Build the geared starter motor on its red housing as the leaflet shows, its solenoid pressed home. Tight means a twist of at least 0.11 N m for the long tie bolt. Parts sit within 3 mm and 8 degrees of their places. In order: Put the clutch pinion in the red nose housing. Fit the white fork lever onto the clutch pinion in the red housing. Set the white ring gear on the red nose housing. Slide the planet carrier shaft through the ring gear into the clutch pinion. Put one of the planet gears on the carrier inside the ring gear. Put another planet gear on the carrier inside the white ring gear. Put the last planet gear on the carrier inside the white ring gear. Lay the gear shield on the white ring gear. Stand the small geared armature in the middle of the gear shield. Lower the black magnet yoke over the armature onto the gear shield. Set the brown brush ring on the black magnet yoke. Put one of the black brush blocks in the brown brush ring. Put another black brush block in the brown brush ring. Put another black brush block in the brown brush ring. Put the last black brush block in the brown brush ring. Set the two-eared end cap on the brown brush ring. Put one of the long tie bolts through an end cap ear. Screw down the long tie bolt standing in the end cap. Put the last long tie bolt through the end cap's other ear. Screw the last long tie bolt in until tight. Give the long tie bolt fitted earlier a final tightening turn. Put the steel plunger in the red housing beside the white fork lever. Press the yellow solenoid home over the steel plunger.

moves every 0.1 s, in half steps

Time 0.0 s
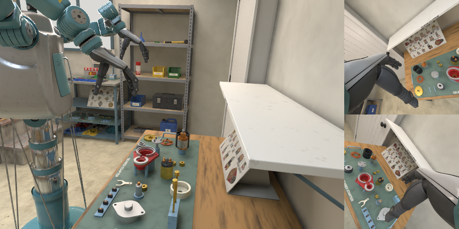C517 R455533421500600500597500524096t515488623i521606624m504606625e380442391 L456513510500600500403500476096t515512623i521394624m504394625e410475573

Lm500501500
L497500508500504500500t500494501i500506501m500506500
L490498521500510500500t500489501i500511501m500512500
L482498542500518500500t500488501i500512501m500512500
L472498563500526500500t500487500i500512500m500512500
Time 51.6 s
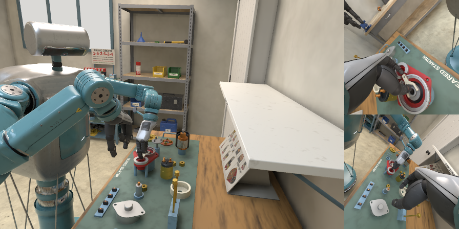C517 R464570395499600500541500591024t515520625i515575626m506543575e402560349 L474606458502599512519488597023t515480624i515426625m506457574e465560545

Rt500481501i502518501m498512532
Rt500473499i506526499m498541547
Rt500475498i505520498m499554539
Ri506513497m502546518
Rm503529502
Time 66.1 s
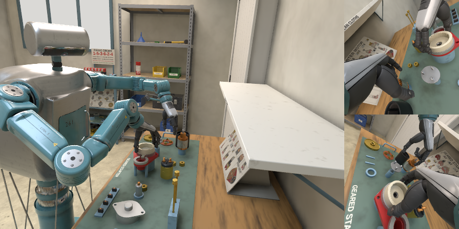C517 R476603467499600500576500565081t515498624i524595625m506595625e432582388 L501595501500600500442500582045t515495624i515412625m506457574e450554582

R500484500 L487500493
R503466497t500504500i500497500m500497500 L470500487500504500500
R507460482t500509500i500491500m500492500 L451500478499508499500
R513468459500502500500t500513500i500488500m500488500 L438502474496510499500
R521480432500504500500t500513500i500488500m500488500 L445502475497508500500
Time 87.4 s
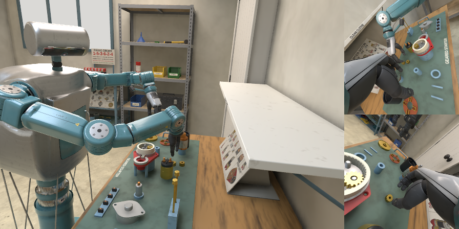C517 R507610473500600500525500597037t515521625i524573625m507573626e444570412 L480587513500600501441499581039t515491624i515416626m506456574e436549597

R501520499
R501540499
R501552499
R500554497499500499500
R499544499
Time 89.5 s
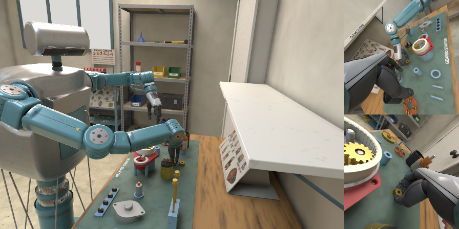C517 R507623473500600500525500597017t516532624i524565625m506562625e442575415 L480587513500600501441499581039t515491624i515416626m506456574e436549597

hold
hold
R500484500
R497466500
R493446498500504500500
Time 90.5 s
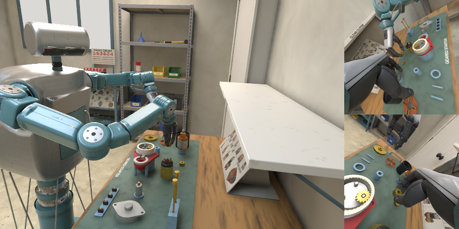C517 R499597472500600500538500593017t515532624i524565626m506562625e443570404 L480587513500600501441499581039t515491624i515416626m506456574e436549597

R441454496501532501500
R436478498500534500500
R434496498500534500500
R434500498501534501500
R436508498500534503500
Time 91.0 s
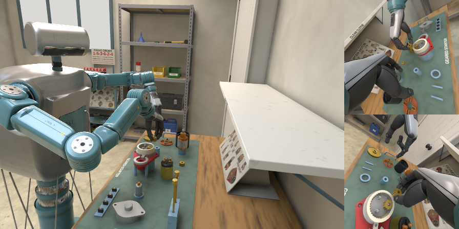C517 R482593471501600500564499577017t515532624i524565626m506562625e438573393 L480587513500600501441499581039t515491624i515416626m506456574e436549597

R443512499500530503500t499508498i499494498
R458514499501524501500
R470510498500516500500
R484504498
R494502500
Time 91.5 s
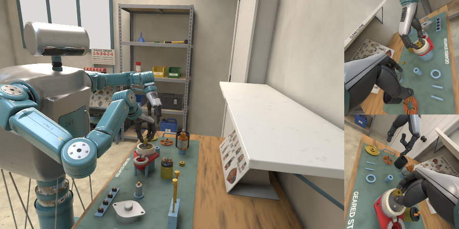C517 R474595471501600500575499566017t514531624i524564625m506562625e436577391 L480587513500600501441499581039t515491624i515416626m506456574e436549597

hold
hold
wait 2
Rt502509498
hold
hold
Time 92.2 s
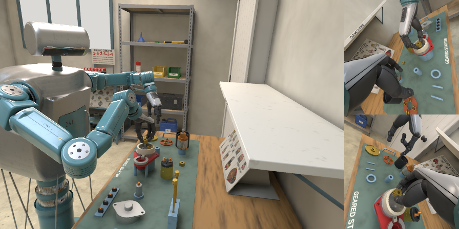C517 R474596471500600500575500566017t515531624i524564625m506562625e436577391 L480587513500600501441499581039t515491624i515416626m506456574e436549597

R500504500503502500500
R501510499
R501514499501500499500
R501514499
R500510500
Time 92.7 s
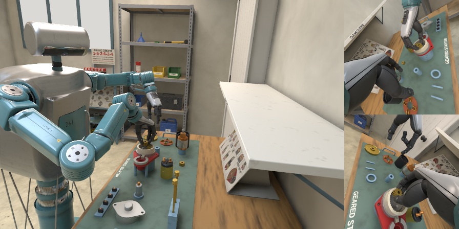C517 R474598471501600501576498565017t515531624i524564625m506562625e435579391 L480587513500600501441499581039t515491624i515416626m506456574e436549597

hold
hold
hold
hold
Rt501504499i500497499m500499499
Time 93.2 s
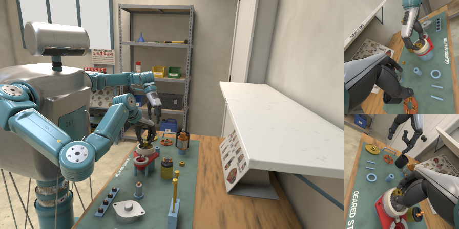C517 R474599471501600501576498566017t515531624i524564625m506562625e434580391 L480587513500600501441499581039t515491624i515416626m506456574e436549597

Rt499500500i500499500m500499500
Rt500499500i500501500m500501500
Rt500499500i500502500m500502500
Rt500498500i500503500m500503500
Rt500497500i500503500m500503500
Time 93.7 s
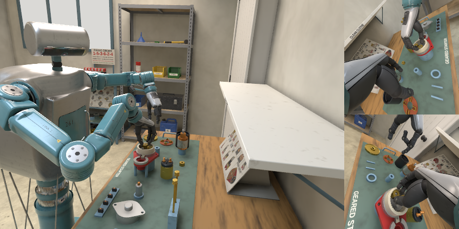C517 R474599471501600501576498566022t514529624i524567625m506564625e434580391 L480587513500600501441499581039t515491624i515416626m506456574e436549597

Ri500502500m500504500
Rt501498500
hold
Rt501499500m500501500
Rt500499500
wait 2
R504484501t500495500i500505500m500505500
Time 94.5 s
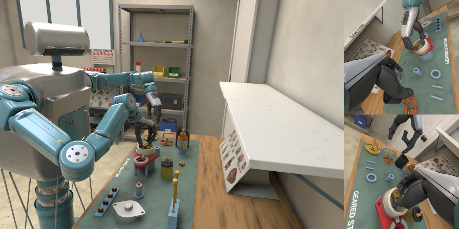C517 R474599471501600501576498566028t515526624i524568625m506568625e434579391 L480587513500600501441499581039t515491624i515416626m506456574e436549597

R514468500
R544468502
R573480504i500501500
R595492506
R600506506
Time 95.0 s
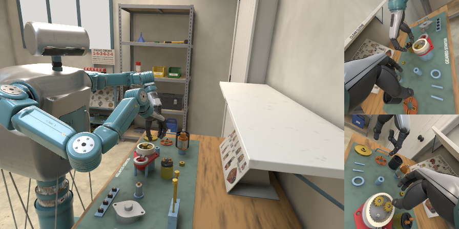C517 R488593472501600501575499566037t515521624i524573625m506573625e439574396 L480587513500600501441499581039t515491624i515416626m506456574e436549597

R598528506500502500500
R592546506
R585560504
R576564504499500499500
R559556504
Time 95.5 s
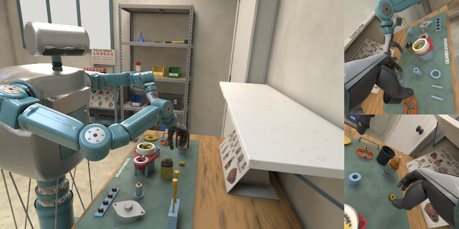C517 R511604473499600501576500565037t515521624i524573625m506573625e443572408 L480587513500600501441499581039t515491624i515416626m506456574e436549597

R541540502
R523522500
hold
R501500501500500500500
hold
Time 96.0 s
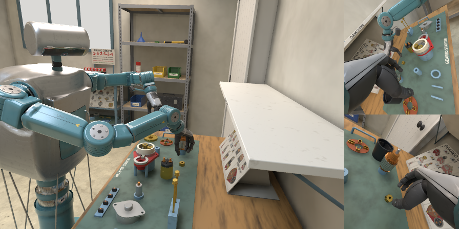C517 R517610473500600500576500565037t515521624i524573625m506573625e443571413 L480586513500600501441499581039t515491624i515416626m506456574e436549597

hold
hold
R499520499
R499540499
R500554497
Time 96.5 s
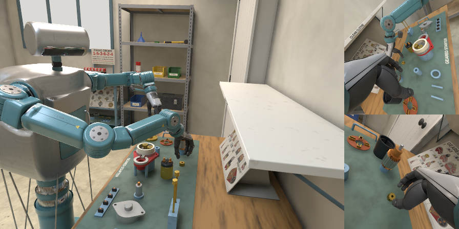C517 R517615473500600500576500565037t515521624i524573625m506573625e443573413 L480587513500600501441499581039t515491624i515416626m506456574e436549597

R500554500
R500544500499500499500
R500530500
R500514500
hold
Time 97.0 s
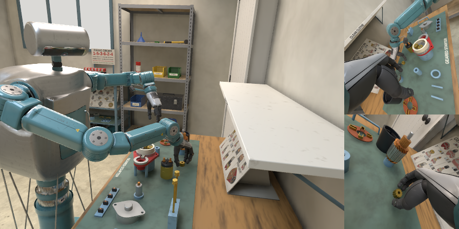C517 R517623473500600500576500565037t515521624i524573625m506573625e441577415 L480587513500600501441499581039t515491624i515416626m506456574e436549597

hold
Rt500505500i500495500m500495500
R500500500
Rt500505500i500495500
Rt500504500i500495500m500495500
Rt500504500i500495500
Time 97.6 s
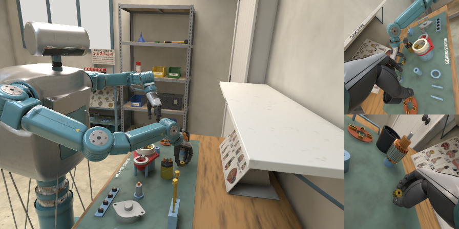C517 R517623473500600500576500565024t515527624i524566625m506566625e441577415 L480587513500600501441499581039t515491624i515416626m506456574e436549597

Rt500504500i500495500m500495500
Rt500504500i500495500m500495500
Rt500499500i500499500m500495500
Rt500501500i500499500m500500499
Rt500506498i499497499m500499499
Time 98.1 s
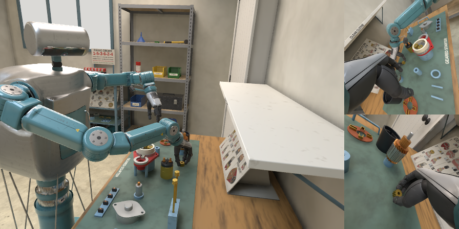C517 R517623473500600500576500565020t515528625i524563626m506562625e441577415 L480587513500600501441499581039t515491624i515416626m506456574e436549597

Rt501511497i499495498m500498498
Rm500497499
Rm500496499
Ri499495499
hold
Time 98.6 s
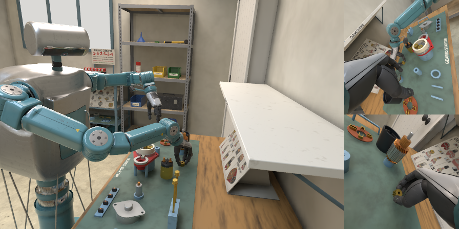C517 R517623473500600500576500565017t515530624i524563625m506562625e441577415 L480587513500600501441499581039t515491624i515416626m506456574e436549597

Ri499494499
Rt501509498
hold
Rm500496498
R500498500
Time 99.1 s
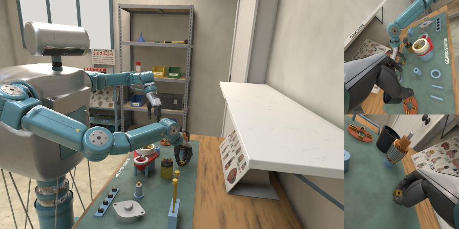C517 R517623473500600500576500565017t515530624i524562626m506562625e441577415 L480587513500600501441499581039t515491624i515416626m506456574e436549597

R500484500e504488493
R497466500
R479450495
R462438492
R449426488
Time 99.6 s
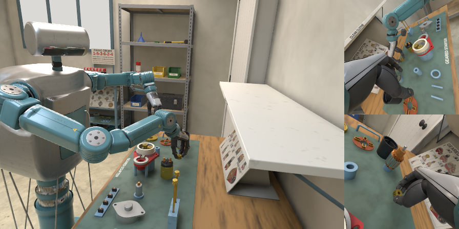C517 R511612472501600500576500565017t515530624i524562626m506562625e441575409 L480587513500600501441499581039t515491624i515416626m506456574e436549597

R442420486
R432424485
R425432483
R415446482
R408464480e482500447
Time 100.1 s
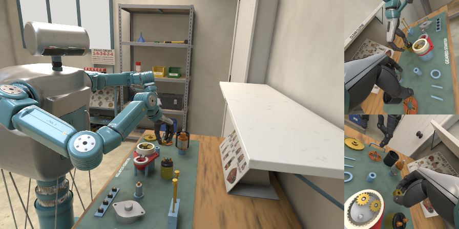C517 R492595468501600500576499565017t515530624i524562626m506562625e439573396 L480587513500600501441499581039t515491624i515416626m506456574e436549597

R404486479
R407504479
R424512485
R446512488
R472508494
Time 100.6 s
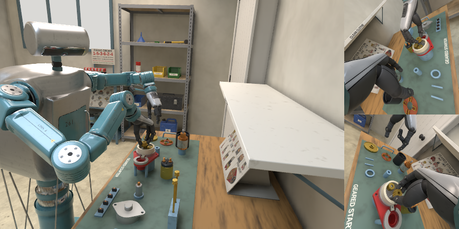C517 R473595463501600500576499565017t515530624i524562626m506562625e433577385 L480587513500600501441499581039t515491624i515416626m506456574e436549597

hold
hold
hold
hold
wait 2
R500504500504500501500
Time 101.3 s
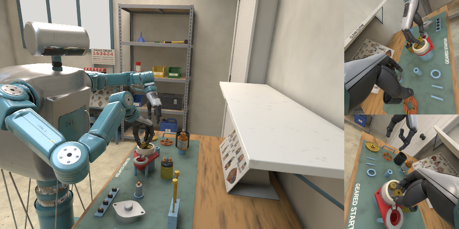C517 R473596463500600500576500565017t515530624i524562626m506562625e433578385 L480587513500600501441499581039t515491624i515416626m506456574e436549597

R501510501506500503500
R501514499506500503500
R500514500
R500510500t500510497m500497499
hold
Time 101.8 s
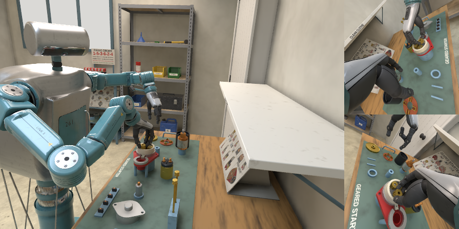C517 R473599464499600503576499565017t515530624i524562626m507562625e431580384 L480587513500600501441499581039t515491624i515416626m506456574e436549597

hold
hold
Rt500505499i500497499m500498499
Rt501500500i500499500m500499500
Rt500499500i500501500m500501500
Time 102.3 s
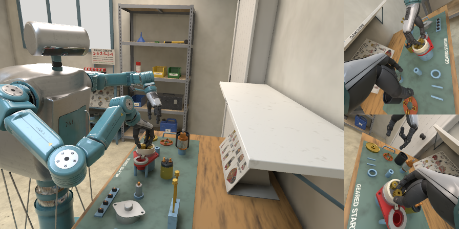C517 R473599464499600503576499565019t515529624i524563626m507563625e431580384 L480587513500600501441499581039t515491624i515416626m506456574e436549597

Rt500498500i500502500m500502500
Rt500498500i500503500m500503500
Rt500498500i500503500m500503500
Rt500498500i499505500m500503500
Ri499503500m500503500
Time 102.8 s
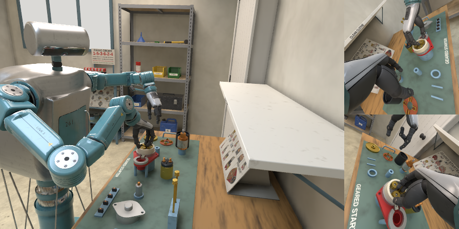C517 R473599464499600503576499565026t515526624i524568626m507567625e431580384 L480587513500600501441499581039t515491624i515416626m506456574e436549597

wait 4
Li500499500m500500501
Lt500505501i502493501m499499512
Lt500512500i505486500m499486534
Lt500518499i506481499m499456547
Lt500516498i506486498m501443537
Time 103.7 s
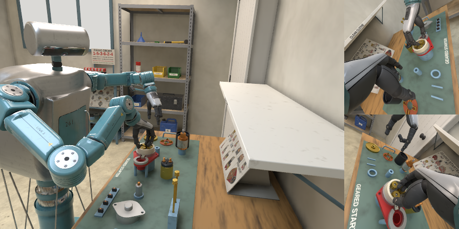C517 R473599464499600503576499565027t515526624i523568626m507568625e431580384 L480587513500600501441499581064t515502625i520402626m505443609e436549597

Li504492498m501452516
Lt500504499m501474502
hold
hold
R500484497 L497512514500502500500t500496501i501501500m500504500
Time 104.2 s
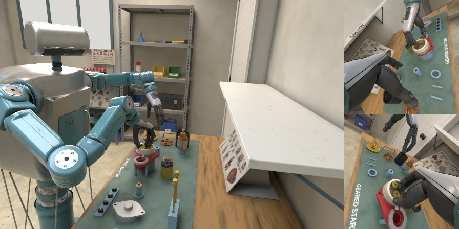C517 R473599464499600503576499565027t515526624i523568626m507568625e431580384 L480587513500600501441499581096t515512623i523398625m506394626e436549597

R502468487 L494526531t500494501i500501500m500503500
R506466460499502499500 L491544554499504499500t500499501i500499500m500501500
R511474431497506500500 L488558571499506499500t500496501m500501500
R514476411497506500500 L485564579500506500500t500501500m500502499
R515478404499506499500 L483566580499506501500t500499500i500499499m500502500
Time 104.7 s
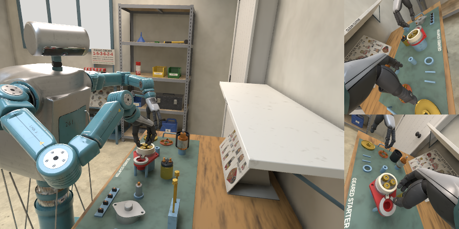C517 R475591451499600502578499563027t515526624i523568626m507568625e428575376 L478598527500600500445500583093t515507624i523399626m506398625e422549605

R516478401499506499500 L485566579499506501500t500501500
R515480407497508500500 L486562578500506500500i500499499
R512484427497506500500 L488550562501506499500
R508490448 L492536544
R505494473 L497518523
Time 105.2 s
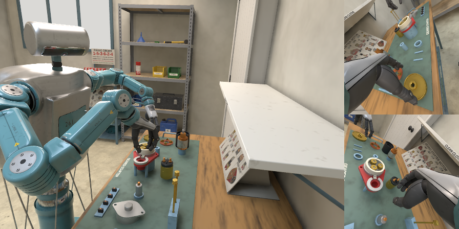C517 R478587430500600501581499559027t515526624i523568626m507568625e419571364 L474613545500600500449501586092t515508624i523403627m506398625e409547609

R502498490
hold
L500500500
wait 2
L500516500
R500500500500502500500 L499534499
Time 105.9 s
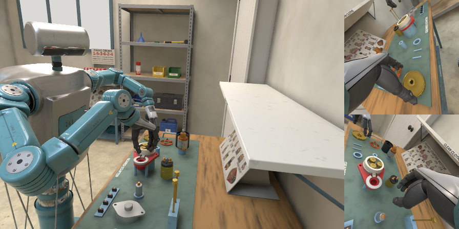C517 R478586428500600501581500559027t515526624i523568626m507568625e419571363 L474614546500600500449500586092t515508624i523403627m506398625e409547609

L499544499
L500542500500502500500
L500534500
L500524500
L499514499
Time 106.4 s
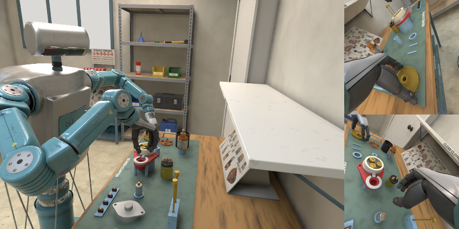C517 R478586428500600501581500558027t515526624i523568626m507568625e419571363 L474624545500600500449500586092t515508624i523403627m506398625e412550608

hold
hold
Lt500498500m500502500
Lt500495500i501498499m500505500
Li501498499
Lt500496500m500505500
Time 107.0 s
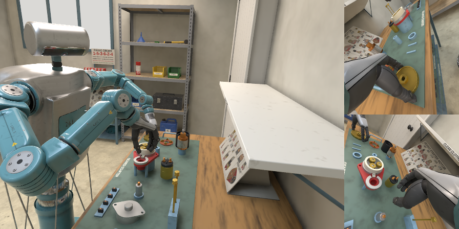C517 R478586428500600501581500558027t515526624i523568626m507568625e419571363 L474625545500600500449500586085t515503625i524404627m506402625e412550608

Lt500496500i500496498m501505500
Lt500496500i500496498m501505500
Lt500496500i500492498m500505500
Lt500501500m499500500
Lt500496501i500495499m500501500
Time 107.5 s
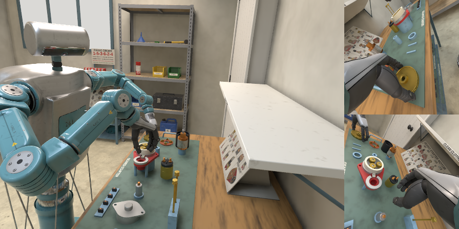C517 R478586428500600501581500558027t515526624i523568626m507568625e419571363 L474625545500600500449500586082t515501624i524399626m506407625e412550608

Lt500492501i500501500m500503500
Lt500491501m500504500
Lt500493500
Lm500505499
hold
Lt499494500i500501500m500507499
Lm500507500
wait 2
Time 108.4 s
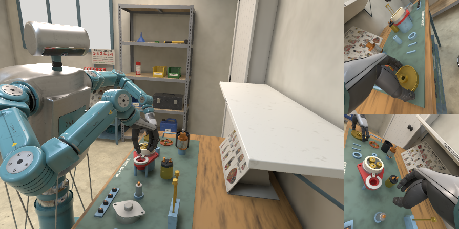C517 R478586428500600501581500558027t515526624i523568626m507568625e419571363 L474625545500600500449500586079t515498624i523401626m506407625e412550608

L501482499
L502466490
L502456462
L501456432
L501456409t500492501i500501501m501507500
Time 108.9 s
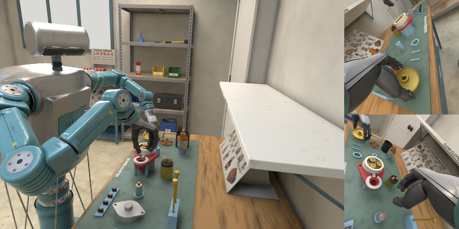C517 R478586428500600501581500558027t515526624i523568626m507568625e419571363 L474617538500600500449500586079t515498624i523401626m506407625e414550608

L501454401e563510475
L501454398499500501500e571512467
L503452400e577512459
L500456400e580512450
L500454400500500500500
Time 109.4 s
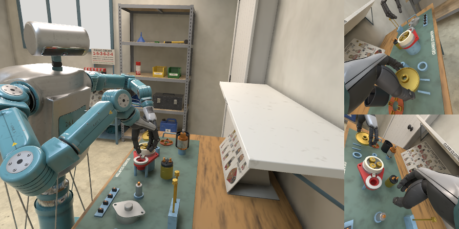C517 R478587428500600500581500558027t515526624i523568626m507568625e419571363 L475605512500600500449500586078t515498625i523402627m507407625e433554598

L500454400
L501454398
L501458398
L501464398
L501480395e562494406
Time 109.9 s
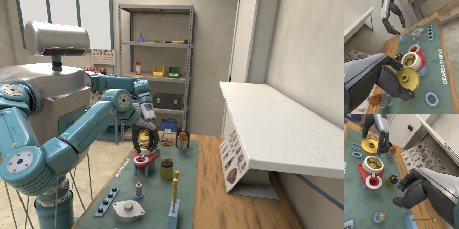C517 R478586428500600500581500558027t515526624i523568626m507568625e419571363 L475594485499600500449499586078t515498625i523402627m507407625e453554578

L501498398e552498405
L501512418
L499518445
L499512473
L500504492
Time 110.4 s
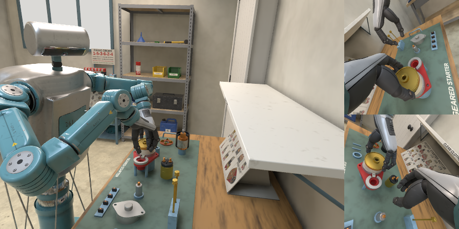C517 R478586428500600501581500558027t515526624i523568626m507568625e419571363 L475596467499600500449499586078t515498625i523402627m507407625e462555560

hold
hold
hold
hold
hold
L501502504496500504500
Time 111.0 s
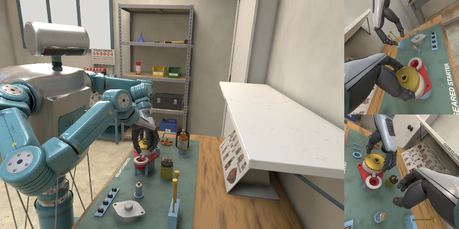C517 R478586428500600501581500558027t515526624i523568626m507568625e419571363 L475596467499600500449500586078t515498625i523402627m507407625e462555561

L503502509491500508500
L503506509491500508500
L501510504494500506500
L501514501
L501514501
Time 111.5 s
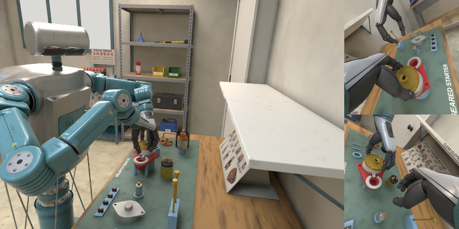C517 R478586428500600501581500558027t515526624i523568626m507568625e419571363 L476599468494600494449502586078t515498625i523402627m507407625e460558564

hold
L500504500
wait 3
Lt500497500m500504500
Lt500501500m500501500
Li500499500m500499500
Lt500501500m500499500
Li500501500
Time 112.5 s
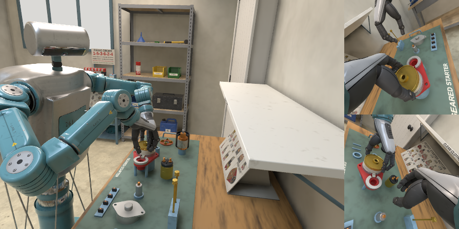C517 R478586428500600501581500558027t515526624i523568626m507568625e419571363 L476600468494600495449502586080t515499625i523402627m507405625e460559564

Li500502500
hold
L500498500
L499484501
L501468504t500501500i501491498m499503500
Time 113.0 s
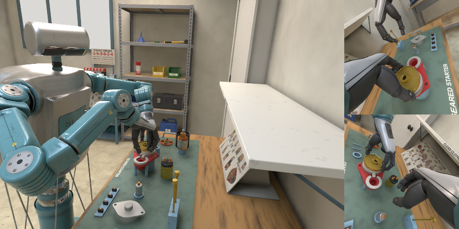C517 R478586428500600501581500558027t515526624i523568626m507568625e419571363 L476599468494600494449502586079t515500625i523406628m507405625e460558564

L517462514i501490497m499505500
L536468529m499505500
L557478547501500499500i500495499m500501500
L573488560503500497500t500495501i500499500m500501500
L580494568504498496500t500499500i500499499m500502500
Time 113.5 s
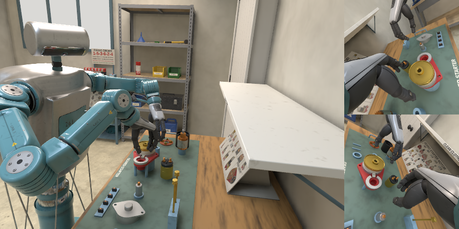C517 R478586428500600501581500558027t515526624i523568626m507568625e419571363 L487592477495600495449501586081t515500625i524398626m506410625e458554570

L581494569504498496500t500497500i500505500e487486527
L580494568504500496500t500499499i500510499
L581494566504500496500t500498500i500511500
L581494566t500497500i500504500
L577494565503500497500t499500500
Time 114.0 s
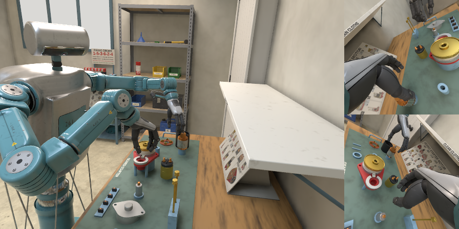C517 R478586428500600501581500558027t515526624i523568626m507568625e419571363 L508590495498600499449500586071t516497625i524410626m506412625e456552574

L560496550504500496500t500497500i500501500m500502500
L542498535t500500499i500501500m500501500
L522498517t500499500i500499500
Lt500495500i500502500m500502500
Lt500499500i500499500m500499500
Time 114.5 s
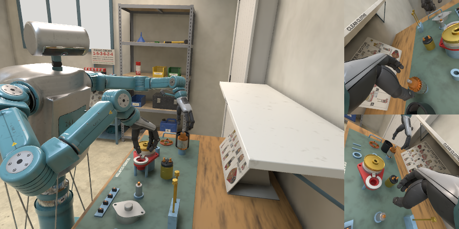C517 R478586428500600501581500558027t515526624i523568626m507568625e419571363 L518589503500600500449500586068t515494625i524409626m506413625e456552573

Lt500496500i500502500m500501500
L500500500t500502500i500502500m500499500
Lm500499500
hold
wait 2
L500520500
